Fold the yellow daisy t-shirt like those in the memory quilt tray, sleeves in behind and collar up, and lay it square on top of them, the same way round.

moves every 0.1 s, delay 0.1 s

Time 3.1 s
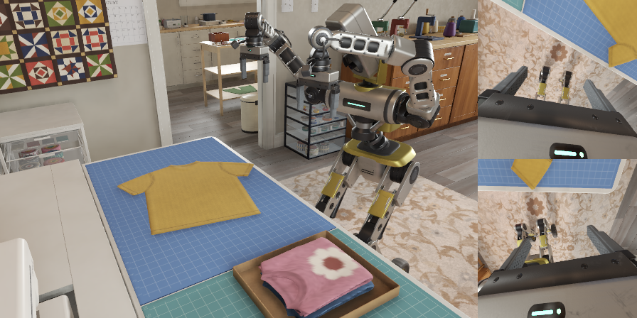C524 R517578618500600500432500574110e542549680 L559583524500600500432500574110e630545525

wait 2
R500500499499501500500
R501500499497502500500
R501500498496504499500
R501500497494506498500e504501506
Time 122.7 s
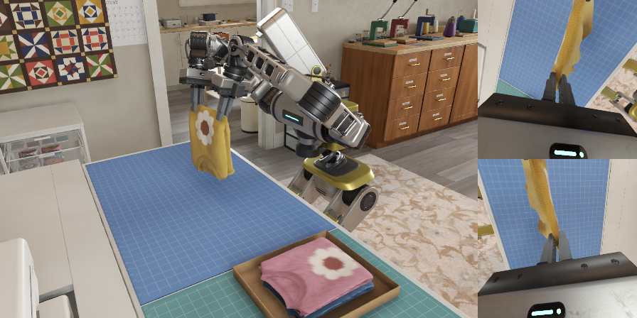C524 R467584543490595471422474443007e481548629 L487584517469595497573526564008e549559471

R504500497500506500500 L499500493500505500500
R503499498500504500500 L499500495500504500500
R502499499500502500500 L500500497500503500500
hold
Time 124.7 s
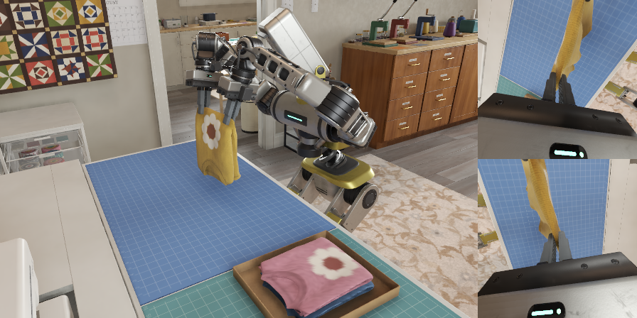C524 R474584533490595471422475443007e480546621 L494585508469595497572526564008e560561468

B493500548
B493499553
B492499558
L501500500 B490499563
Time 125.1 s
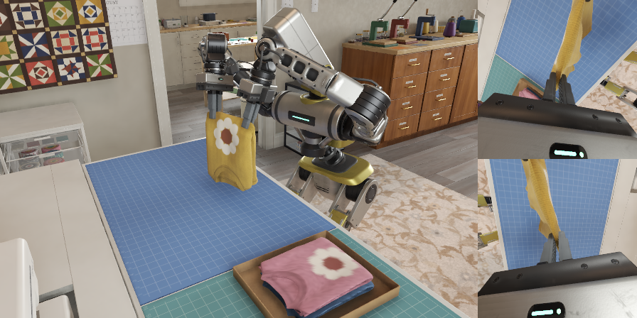C524 R484584520495595470432475432007e477546609 L508585498470595492561526575008e578561469

R501500500 B490500567
R501500500500499500500 B490500571
L500500499 B489499575
B488499577
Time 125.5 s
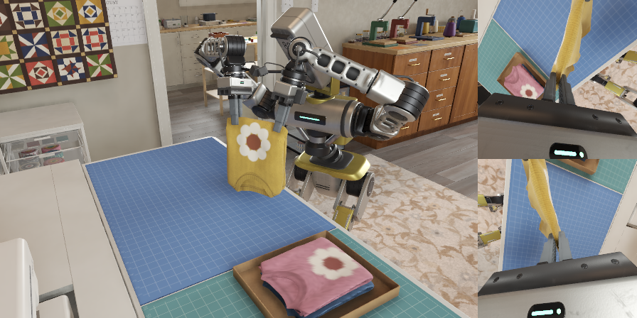C524 R502585505502595470448475418007e476546591 L530585489473595486544526586008e604562475

B488499579
B488499581
B488499582
B488499582
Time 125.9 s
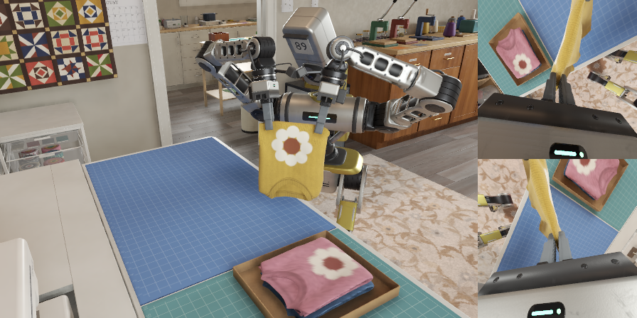C524 R526585493509595471470475408007e479546570 L557585485477595479522526594008e632562489

L500499500500499500500 B488499582
B488499581
B488499580
B489499578
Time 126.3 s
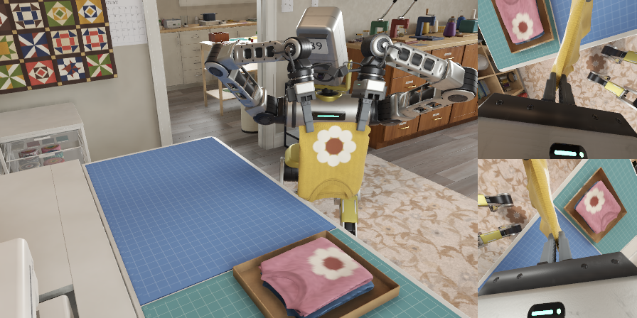C524 R552584488516595474494475403007e488546550 L585584487483595474497526597008e656561510

B489499576
B489499573
L500500501 B490500570
B491500565
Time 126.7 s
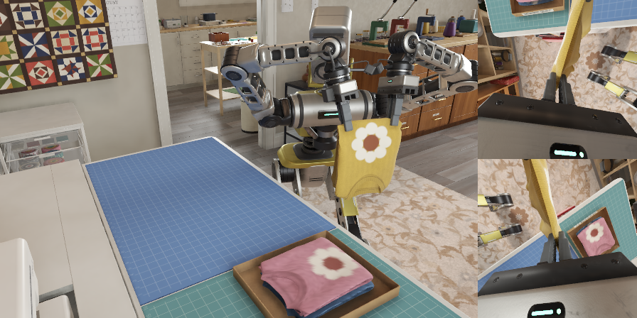C524 R577584489522595479517475405007e500546534 L609584496489595471474526593007e673561535

B491500561
B492499556
B492499551
B493500546
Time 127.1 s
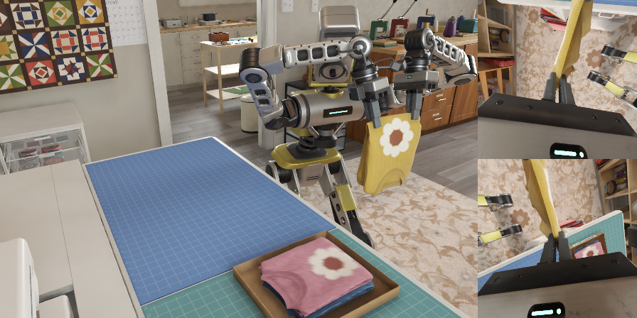C524 R596584493525595483534475409007e513546523 L626584506495595469458526587007e683562558

B494500540
L500500499 B495500533
R499500499 L499500499 B496500527
B497500520
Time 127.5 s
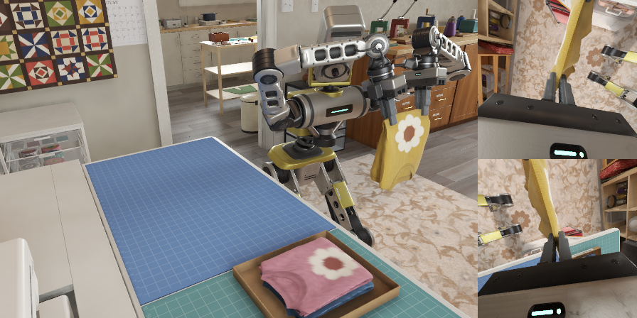C524 R608584498527595486544475414007e522546518 L636584514498595469448526581007e686561573

B498500513
R499500500 L499500499 B499500507
L499500499500500500500 B503500501
L500500500 B512500496
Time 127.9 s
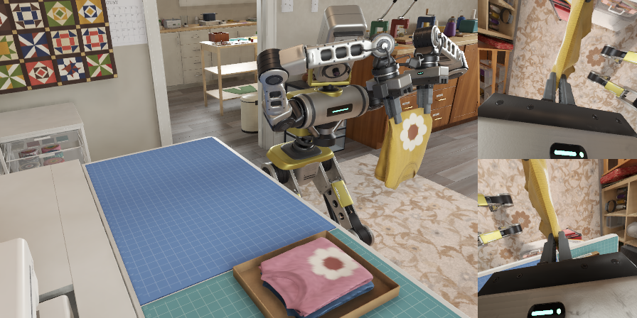C524 R611584500528595487548475416007e526546516 L638584517500595469445526579007e687561579

R500500499 B523500493
B534499490
B544499487
B552499484
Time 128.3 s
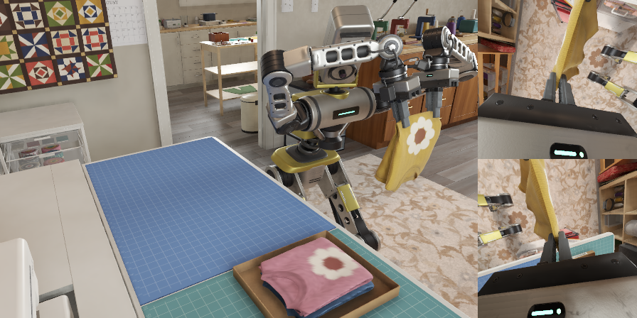C524 R613584489528595486545475415007e528546509 L641584505499595469447526581007e690561568

B558499482
B562499481
B564499481
B564499481
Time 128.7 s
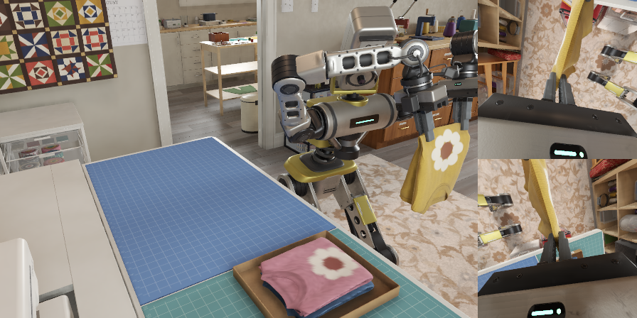C524 R618584463527595485540475412007e533546489 L647584477497595469452526584007e699561540

B561499481
B557499482
B552499484
B544500486
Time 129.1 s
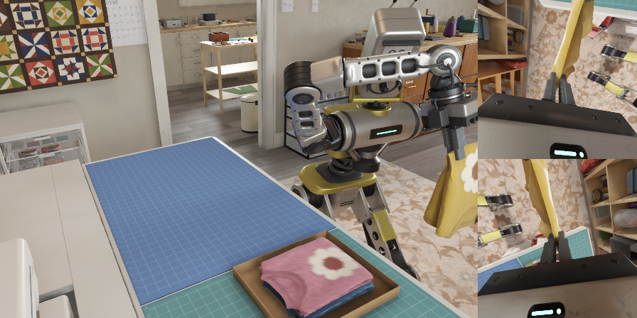C524 R621584436526595484535475410007e539546467 L651585449495595470457526586007e707561508

B535500489
B524500493
B513500496
B504500497
